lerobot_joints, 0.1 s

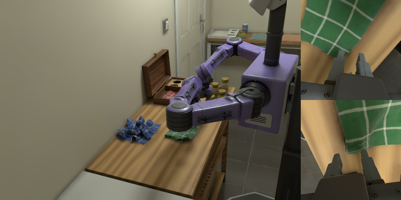R joints 96 33 80 119 -59 -98 18, 380 -50 867, 0 0 -100, 99 13 0, 39. L joints 94 56 83 134 -59 -104 46, 354 152 878, 0 1 -100, -90 -43 -1, 26. Torso joints 688. Base. Camera -166 1277 1642, 50 -74 -45, -85 -53 -7
{"right_j1.pos": 95.7, "right_j2.pos": 32.9, "right_j3.pos": 79.9, "right_j4.pos": 119.5, "right_j5.pos": -59.4, "right_j6.pos": -97.6, "right_j7.pos": 18.5, "right_grip.pos": 42, "left_j1.pos": 94.0, "left_j2.pos": 56.3, "left_j3.pos": 82.6, "left_j4.pos": 134.5, "left_j5.pos": -59.1, "left_j6.pos": -103.7, "left_j7.pos": 46.2, "left_grip.pos": 27, "t1.pos": 688.1, "forward.pos": 0.0, "left.pos": 0.0, "turn_left.pos": 0.0}

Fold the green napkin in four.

{"right_j1.pos": 95.4, "right_j2.pos": 31.2, "right_j3.pos": 79.6, "right_j4.pos": 118.6, "right_j5.pos": -59.9, "right_j6.pos": -97.0, "right_j7.pos": 19.1, "right_grip.pos": 42, "left_j1.pos": 91.2, "left_j2.pos": 56.3, "left_j3.pos": 82.5, "left_j4.pos": 134.4, "left_j5.pos": -63.0, "left_j6.pos": -102.5, "left_j7.pos": 37.7, "left_grip.pos": 34, "t1.pos": 688.1, "forward.pos": 0.0, "left.pos": 0.0, "turn_left.pos": 0.0}
